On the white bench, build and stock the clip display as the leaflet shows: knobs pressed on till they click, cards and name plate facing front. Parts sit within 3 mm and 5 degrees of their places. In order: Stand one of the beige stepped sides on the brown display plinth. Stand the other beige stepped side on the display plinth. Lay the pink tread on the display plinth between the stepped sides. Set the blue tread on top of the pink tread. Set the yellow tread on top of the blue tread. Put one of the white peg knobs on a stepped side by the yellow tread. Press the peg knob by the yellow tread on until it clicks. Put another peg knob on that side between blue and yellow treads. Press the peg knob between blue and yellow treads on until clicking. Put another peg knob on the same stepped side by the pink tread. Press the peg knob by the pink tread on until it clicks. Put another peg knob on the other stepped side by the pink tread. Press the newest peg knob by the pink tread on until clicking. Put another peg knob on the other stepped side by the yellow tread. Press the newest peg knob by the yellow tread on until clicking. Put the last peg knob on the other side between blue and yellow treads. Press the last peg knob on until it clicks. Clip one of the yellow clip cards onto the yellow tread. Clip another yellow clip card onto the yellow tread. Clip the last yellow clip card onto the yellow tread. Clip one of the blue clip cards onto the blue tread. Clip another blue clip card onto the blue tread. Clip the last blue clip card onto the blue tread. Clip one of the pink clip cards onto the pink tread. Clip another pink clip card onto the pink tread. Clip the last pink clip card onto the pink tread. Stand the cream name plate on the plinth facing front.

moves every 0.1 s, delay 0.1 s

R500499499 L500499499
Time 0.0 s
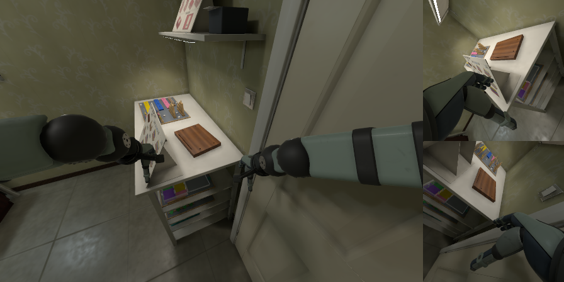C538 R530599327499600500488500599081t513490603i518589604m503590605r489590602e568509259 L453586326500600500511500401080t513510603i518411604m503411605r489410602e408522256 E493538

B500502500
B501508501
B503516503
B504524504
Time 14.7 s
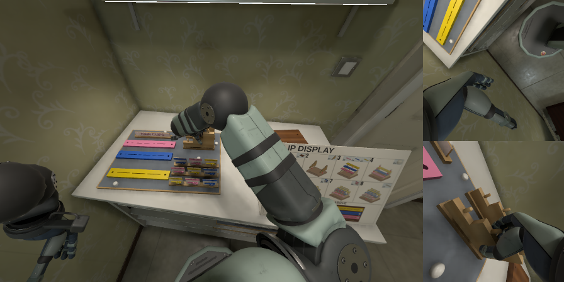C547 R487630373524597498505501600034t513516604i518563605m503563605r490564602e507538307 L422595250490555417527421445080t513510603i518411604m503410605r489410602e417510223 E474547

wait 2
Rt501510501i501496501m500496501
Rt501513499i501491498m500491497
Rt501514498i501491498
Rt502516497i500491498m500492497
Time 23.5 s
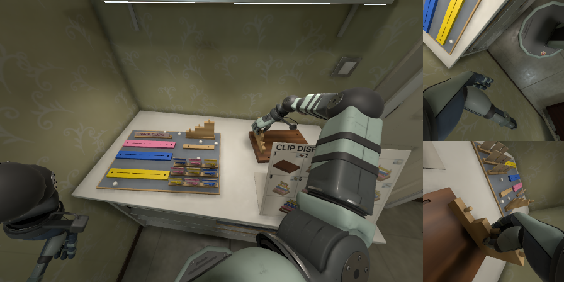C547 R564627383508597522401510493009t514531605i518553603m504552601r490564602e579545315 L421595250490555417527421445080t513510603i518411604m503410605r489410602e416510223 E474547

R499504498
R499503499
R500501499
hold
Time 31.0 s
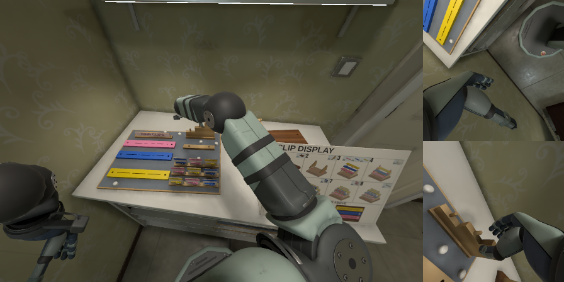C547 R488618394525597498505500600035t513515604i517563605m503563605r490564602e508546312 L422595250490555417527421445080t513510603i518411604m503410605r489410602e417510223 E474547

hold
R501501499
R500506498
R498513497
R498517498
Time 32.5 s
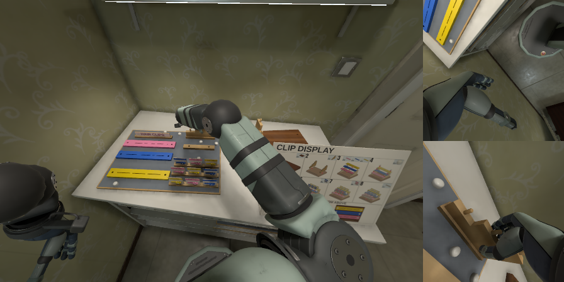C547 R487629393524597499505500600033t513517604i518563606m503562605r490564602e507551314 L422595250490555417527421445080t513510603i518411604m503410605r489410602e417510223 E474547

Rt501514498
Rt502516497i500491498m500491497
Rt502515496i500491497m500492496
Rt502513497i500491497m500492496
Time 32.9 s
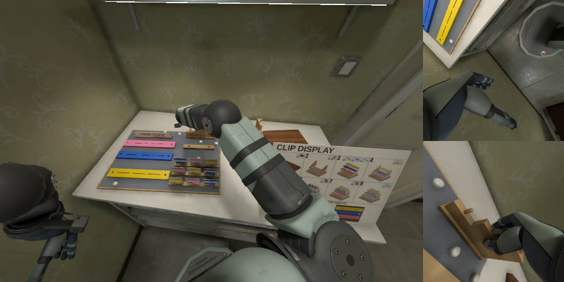C547 R487629393524597499505500600010t514531604i519553604m503554603r490564602e507551314 L422595250490555417527421445080t513510603i518411604m503410605r489410602e417510223 E474547

Rt502515495m500492496
Rt501517494i499492497
Rt500517494i499492497m501492496
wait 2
R501492500
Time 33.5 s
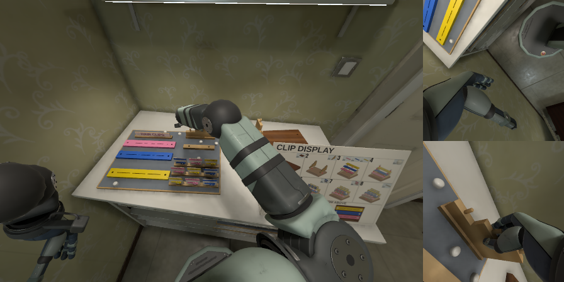C547 R487629393524597499505500600009t514531604i519553604m504553603r490564602e507551314 L422595250490555417527421445080t513510603i518411604m503410605r489410602e417510223 E474547

R501484500
R501478499
R501477499
R501481498
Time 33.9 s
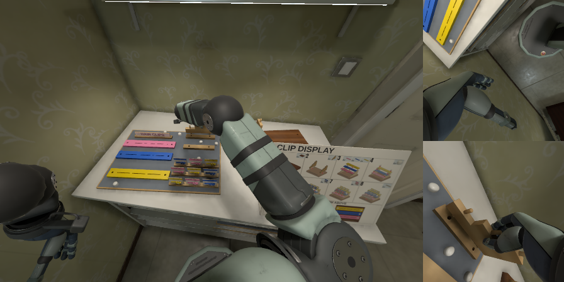C547 R487621393524597499505500600009t514531604i519552604m504552602r490564602e508547313 L422595250490555417527421445080t513510603i518411604m503410605r489410602e417510223 E474547

R501487499
R501493499
hold
R501499499
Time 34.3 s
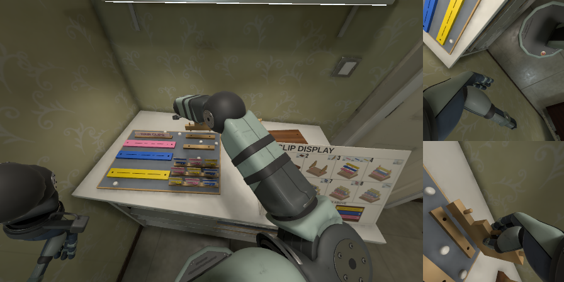C548 R487618393524597499505500600009t514531604i519552604m504552602r490564602e508545312 L422595250490555417527421445080t513510603i518411604m503410605r489410602e417510223 E474547

hold
hold
R509493499500495500500
R518486499499490500500
R526480500499487500500
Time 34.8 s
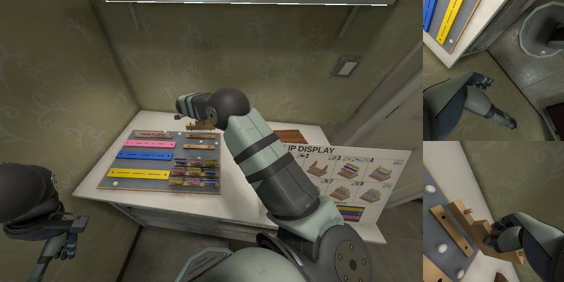C548 R491615393524597500498500600009t514531604i519552604m504552602r490564602e513540312 L422595250490555417527421445080t513510603i518411604m503410605r489410602e417510223 E474547

R530478500499484500500
R532476500499482500500
R532475499499481500500
R531476499500482500500
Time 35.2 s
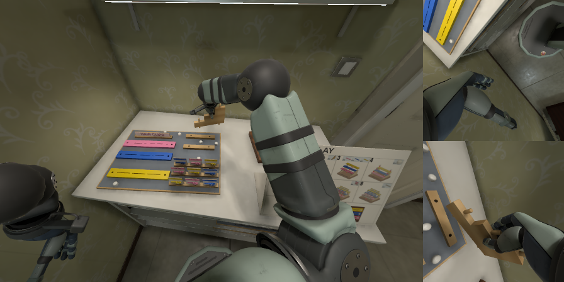C547 R504605394524597506471502596009t514531604i519552604m504552602r490564602e529527310 L422595250490555417527421445080t513510603i518411604m503410605r489410602e416510223 E474547

R530476500499482500500
R530476500499482500500
R531476500499482500500
R529478499499484499500
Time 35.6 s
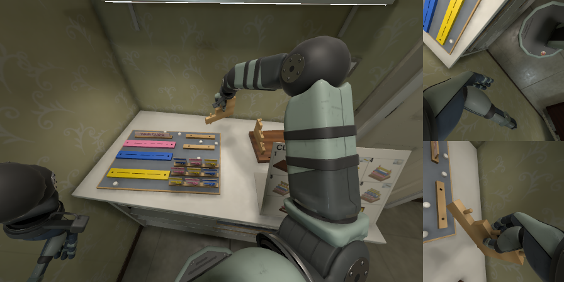C547 R517595394521597511446502584009t514531604i519552604m504552602r490564602e545521307 L421595250490555417527421445080t513510603i518411604m503410605r489410602e416510223 E474547

R526480499499485499500
R519484500499488500500
R513489500500493500500
R507494499500497500500
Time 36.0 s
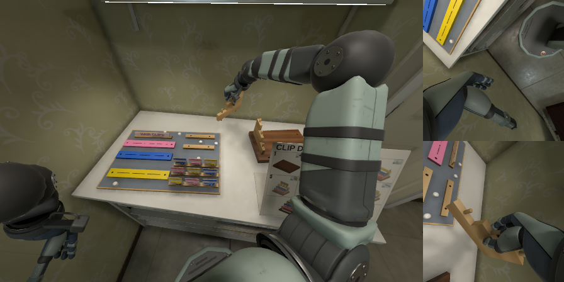C547 R526589395519597514432503573009t514531604i519552604m504552602r490564602e553520305 L421595250490555417527421445080t513510603i518411604m503410605r489410602e416510223 E474547

hold
R500498498500500500500
hold
hold
hold
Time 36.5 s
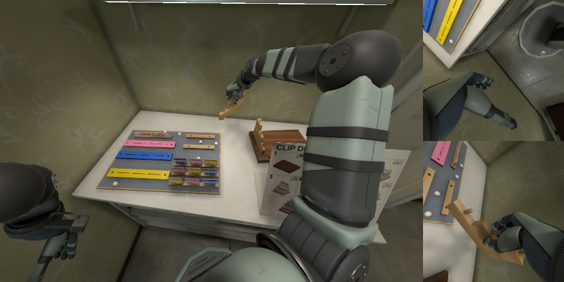C547 R527588395519597514431503572009t514531604i519552604m504552602r490564602e554519305 L421595250490555417527421445080t513510603i518411604m503410605r489410602e416510223 E474547

R499499498
R498499498
hold
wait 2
B498498500
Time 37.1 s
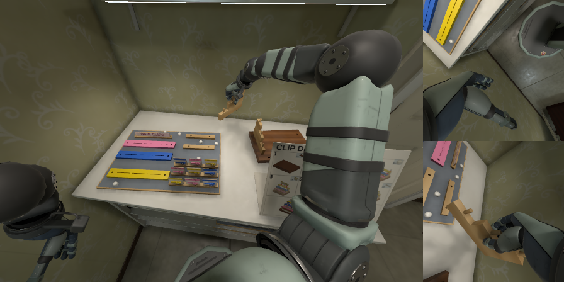C547 R526588394519597514431503572009t514531604i519552604m504552602r490564602e554519305 L421595250490555417527421445080t513510603i518411604m503410605r489410602e416510223 E474547

B493491501
B486480502
B479470502
B473462502
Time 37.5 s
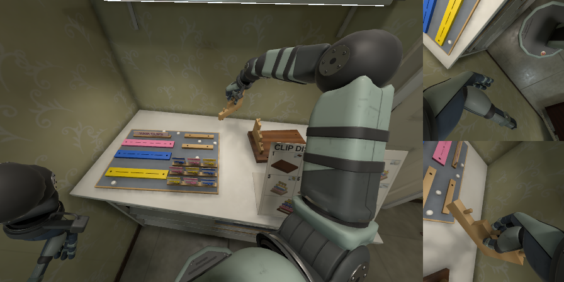C548 R527588394520597514431504572009t514531604i519552604m504552602r490564602e559519304 L422595250490555417527421445080t513510603i518411604m503410605r489410602e421510222 E474547

B468456503
B465451504
B464450504
B463449504
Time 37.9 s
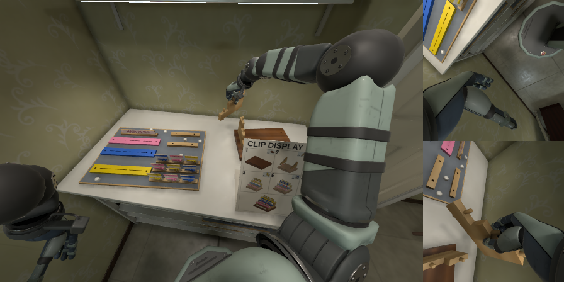C547 R526588394519597514431503572009t514531604i519552604m504552602r490564602e557519304 L421594250490555417527421444080t513510603i518411604m503410605r489410602e419510222 E474547

B465451504
B468455504
B472461503
B477468502
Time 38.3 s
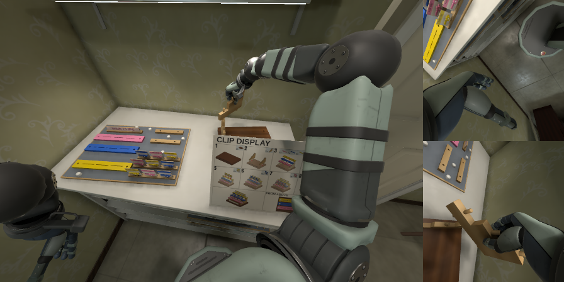C547 R526588395519597514431503572009t514531604i519552604m504552602r490564602e555520305 L421594250489555417527421445080t513510603i518411604m503410605r489410602e418510223 E474547

B484478501
B492489501
hold
hold
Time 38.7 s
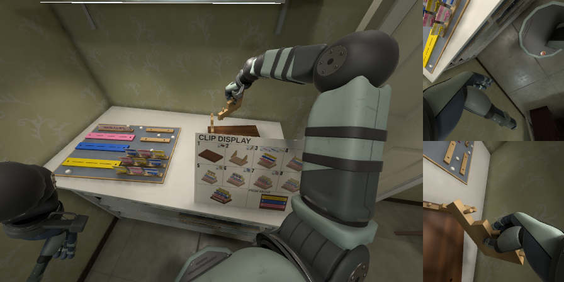C547 R525588395519597514431503572009t514531604i519552604m504552602r490564602e551520306 L420594250489555417527421445080t513510603i518411604m503410605r489410602e414510224 E474547

hold
L503499498500500500500
hold
hold
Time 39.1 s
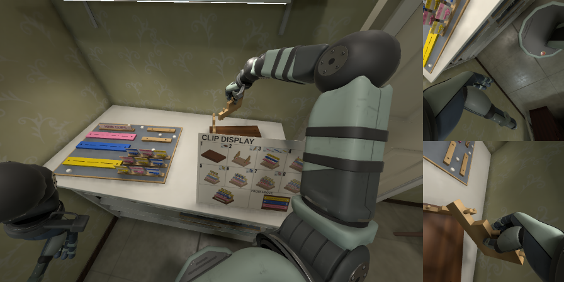C548 R526588394519597514431503572009t514531604i519552604m504552602r490564602e554519305 L422595250490555417527421445080t513510603i518411604m503410605r489410602e417510223 E474547

hold
L498500499
hold
hold
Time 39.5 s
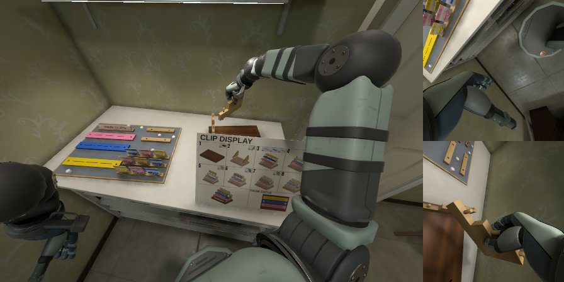C548 R526588395519597514431503572009t514531604i519552604m504552602r490564602e554519305 L421595250490555417527421445080t513510603i518411604m503410605r489410602e416510223 E474547

R508504498500496500500
R516509498500491500500
R524515499500487499500
R528518499500485499500
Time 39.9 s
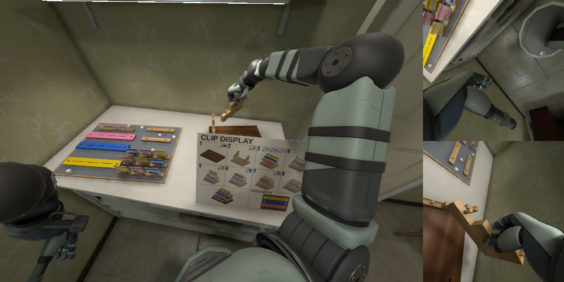C547 R531591395518597516424503565009t514531604i519552604m504552602r490564602e559522307 L422595250490555417527421445080t513510603i518411604m503410605r489410602e416510223 E474547

R529520499500484499500
R530520499499483499500
R529519499499483499500
R529519498500483499500
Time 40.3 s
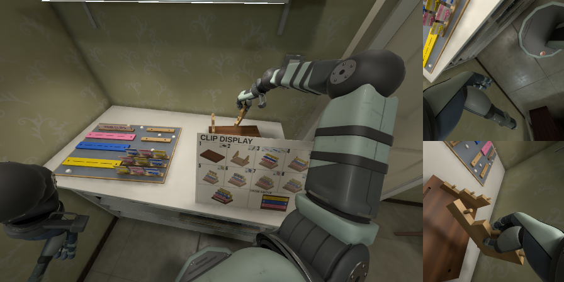C547 R544600395515597519411505545009t514531604i519552604m504552602r490564602e568529310 L421595250490555417527421445080t513510603i518411604m503410605r489410602e416510223 E474547

R530519498500484500500
R529519499499484500500
R529520499500483499500
R528520499500483499500
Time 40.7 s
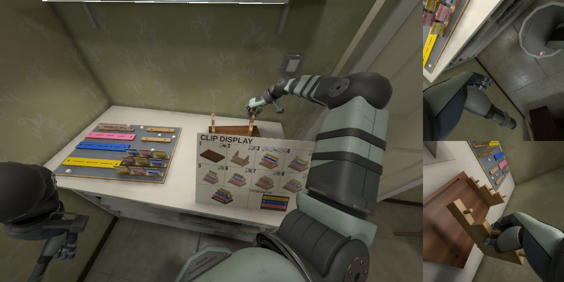C547 R557610395510597522402506520009t514531604i519552604m504552602r490564602e576541315 L421595250490555417527421445080t513510603i518411604m503410605r489410602e416510223 E474547

R525519499500486499500
R520518498500488499500
R511517498
R503515498500498500500
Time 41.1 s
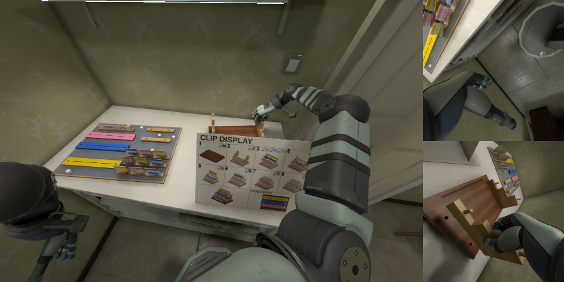C548 R567619395507597524400507500009t514531604i519552604m504552602r490564602e580554318 L421595250490555417527421445080t513510603i518411604m503410605r489410602e416510223 E474547

R499507498
hold
hold
hold
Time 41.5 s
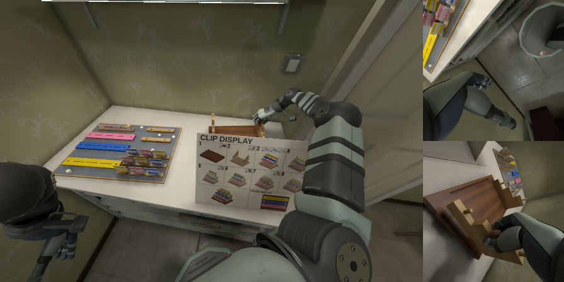C548 R567622395506597524400507499009t514531604i519552604m504552602r490564602e580556319 L421595250490555417527421445080t513510603i518411604m503410605r489410602e416510223 E474547

R499499498
hold
hold
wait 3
R499498497
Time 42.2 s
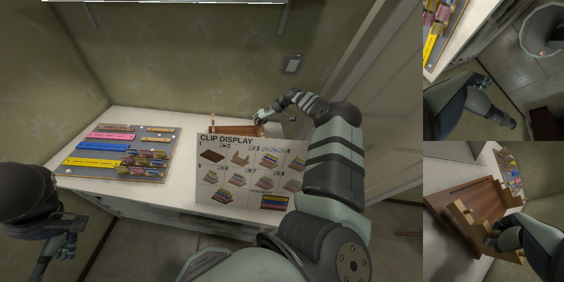C548 R567622395507597524400507499009t514531604i519552604m504552602r490564602e580556319 L421595250490555417527421445080t513510603i518411604m503410605r489410602e416510223 E474547

hold
R499497498
hold
hold
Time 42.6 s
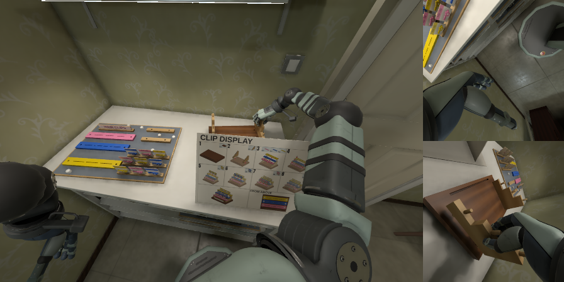C548 R567622395507597524400507499009t514531604i519552604m504552602r490564602e580555319 L421595250490555417527421445080t513510603i518411604m503410605r489410602e416510223 E474547

R496503499
R493507499500500499500
R494505498
hold
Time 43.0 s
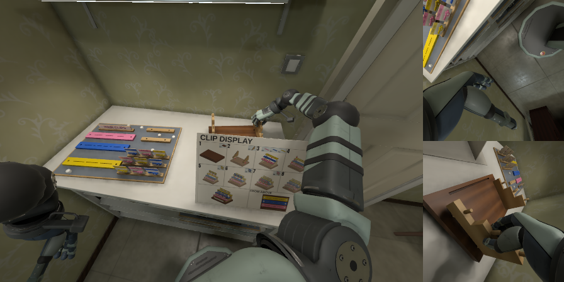C548 R565624395507597524400508499009t514531604i519552604m504552602r490564602e578556320 L421595250490555417527421445080t513510603i518411604m503410605r489410602e416510223 E474547

hold
hold
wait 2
R499500498
R500501498
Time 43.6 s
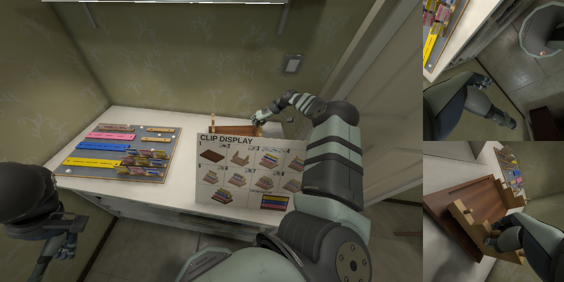C548 R565624395507597524400508499009t514531604i519552604m504552602r490564602e578556320 L421595250490555417527421445080t513510603i518411604m503410605r489410602e416510223 E474547

hold
R500500498
hold
R499499498
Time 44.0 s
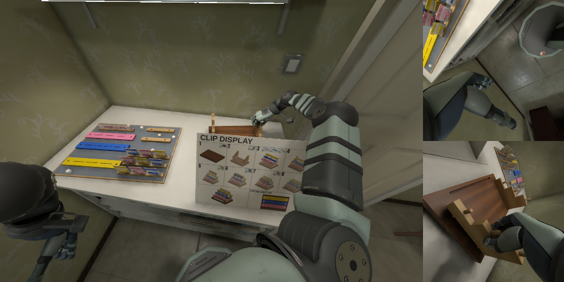C548 R565625395507597524400508499009t514531604i519552604m504552602r490564602e579556320 L421595250490555417527421445080t513510603i518411604m503410605r489410602e416510223 E474547

R499499498
hold
R499500498
R499501498
hold
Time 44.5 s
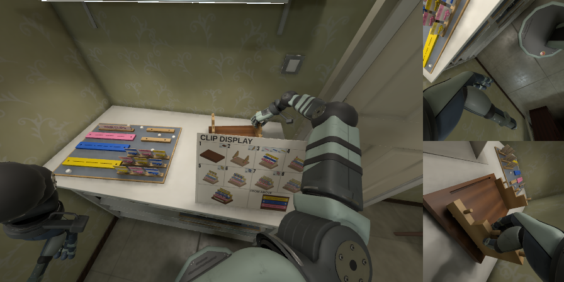C548 R565626395507597524400508499009t514531604i519552604m504552602r490564602e579556320 L421595250490555417527421445080t513510603i518411604m503410605r489410602e416510223 E474547

hold
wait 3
R500501498
R500503498
R500504498
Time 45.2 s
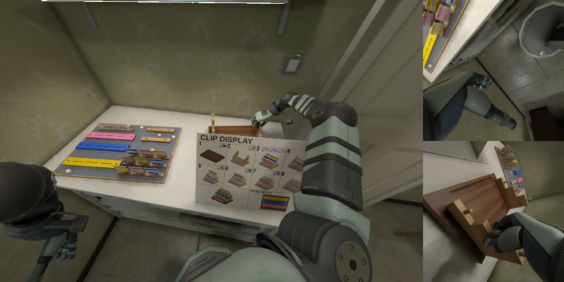C548 R565627395507597524400508499009t514531604i519552604m504552602r490564602e579557320 L421595250490555417527421445080t513510603i518411604m503410605r489410602e416510223 E474547

R499503498
hold
hold
hold
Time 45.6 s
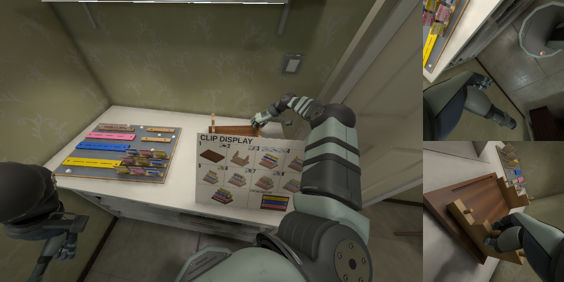C547 R565628395507597524400508499009t514531604i519552604m504552602r490564602e579558320 L421595250490555417527421445080t513510603i518411604m503410605r489410602e416510223 E474547

R500500498t500513495i499494498m500494497
Rt500504498i500498499m500498499
Rt500499500i500501500m500501500
Rr500501500
Ri500501500m500501500r500502500
Rt500499500i500501500m500501500
Rt500497500i500503500m500503500r500504500
R499497498t500490500i500509501m500509502r500507500
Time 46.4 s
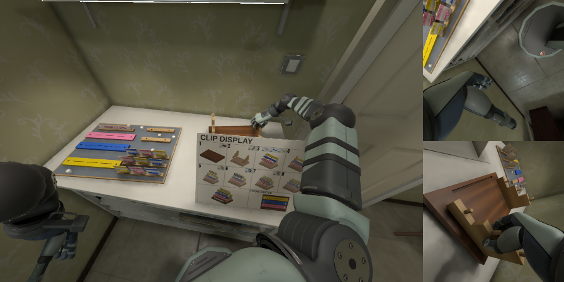C547 R565629395507597524400508499013t514528605i519554604m504554602r490566602e579558320 L421595250490555417527421445080t513510603i518411604m503410605r489410602e416510223 E474547

R499489498t499488500i500511501m500511502r500507500
R499481498i499508501m500509502
R499476498m500504502r500501500
R499475498i499500500m500500501r500499500
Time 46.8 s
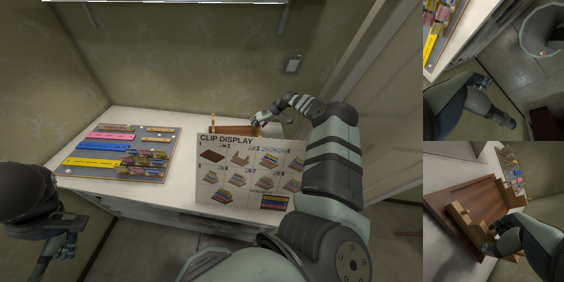C548 R565623395507597524400508499035t513517605i518565605m504565604r490573602e579554319 L421595250490555417527421445080t513510603i518411604m503410605r489410602e416510223 E474547

R500480498500501500500i499498500r500497500
R500486499t500499500m500498500r500497500
R500493499r500497500
Rr500497500
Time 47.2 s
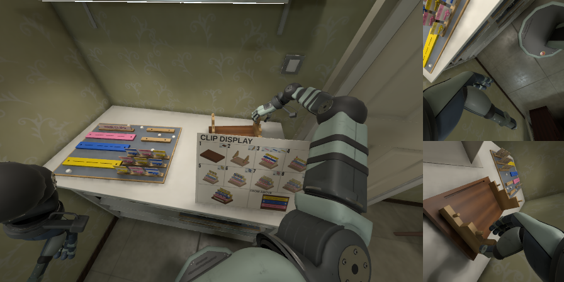C547 R565616395507597524400508500035t513516605i517563605m504564605r490570602e579551318 L421595250490555417527421445080t513510603i518411604m503410605r489410602e416510223 E474547

R499499498r500497500
Rr500497500
Rt500498500i500502500m500501500
Rt500495500i500505500m500505500r500502500
Rt500491500i500509500m500508500r500506500
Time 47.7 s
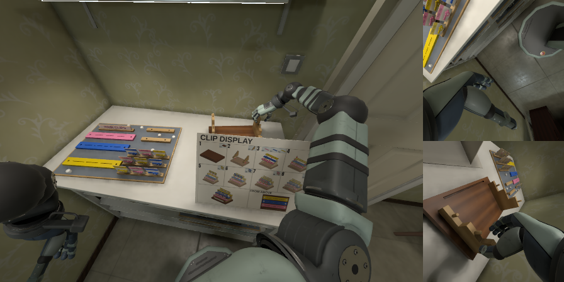C547 R565616395507597524400508500038t512514605i517565605m504565605r490566602e579551318 L421595250490555417527421445080t513510603i518411604m503410605r489410602e416510223 E474547

Rt500489500i500511500m500511500r500509500
Rt500488500i500511500m500511500r500511500
Rt500488500i500511500m500512500r500511500
Rt500488500i500511500m500511500r500512500
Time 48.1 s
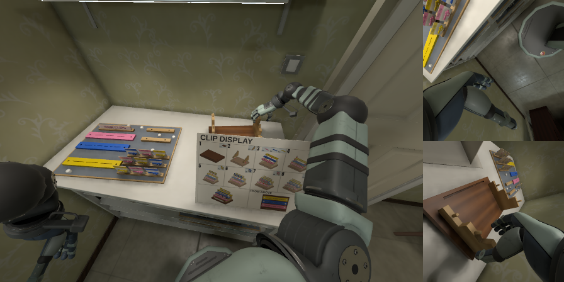C548 R565616395507597524400508500065t512501605i517578605m504578605r490578602e579551318 L421595250490555417527421445080t513510603i518411604m503410605r489410602e416510223 E474547

Rt500489499i500511499m500511500r500511500
Rm500508500
Rr500504500
hold
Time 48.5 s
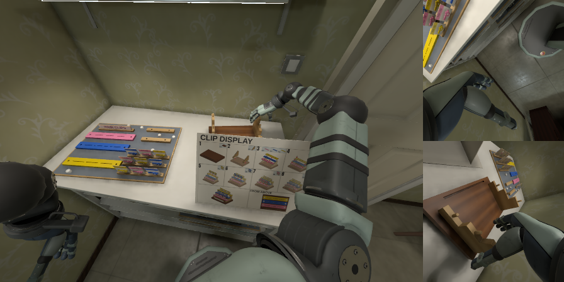C547 R565616395507597524400508500081t512490603i517589604m503589605r489590602e579551318 L421595250490555417527421445080t513510603i518411604m503410605r489410602e416510223 E474547

hold
hold
R489494497500504500500t500504501i500497501
R477490495499510501500t500508501i500494501m500496500r500496500
R468487492499514501500t500509501i500490501m500493500r500492500
